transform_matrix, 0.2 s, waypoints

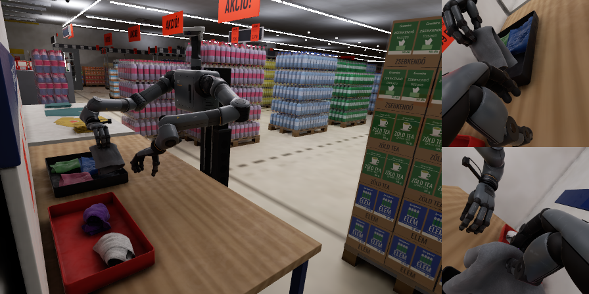R 633 164 180, 0 52 -85, -1 85 52, 7, tips 17 37 121, 25 60 124, 6 62 124, -13 57 121. L 514 344 95, 6 -12 -99, -48 87 -13, 52, tips 17 -13 124, 27 -81 125, 6 -81 125, -16 -81 121. Base. Camera 914 1365 537, -59 -75 -29, -79 61 4
right matrix: -1.000 -0.005 -0.002 0.633 -0.006 0.854 0.521 0.164 -0.001 0.521 -0.854 0.180; gripper: 0.007; thumb: 0.017 0.037 0.121; index: 0.025 0.060 0.124; middle: 0.006 0.062 0.124; ring: -0.013 0.057 0.121
left matrix: -0.875 -0.479 0.062 0.514 -0.483 0.867 -0.119 0.344 0.003 -0.134 -0.991 0.095; gripper: 0.052; thumb: 0.017 -0.013 0.124; index: 0.027 -0.081 0.125; middle: 0.006 -0.081 0.125; ring: -0.016 -0.081 0.121
base: 0.000 0.000 0.000

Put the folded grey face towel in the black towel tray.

right matrix: -1.000 -0.004 -0.004 0.635 -0.005 0.846 0.534 0.162 0.002 0.534 -0.846 0.163; gripper: 0.000; thumb: 0.018 0.046 0.119; index: 0.024 0.052 0.121; middle: 0.006 0.059 0.123; ring: -0.014 0.056 0.121
left matrix: -0.875 -0.479 0.062 0.514 -0.483 0.867 -0.119 0.345 0.004 -0.134 -0.991 0.095; middle: 0.006 -0.080 0.125
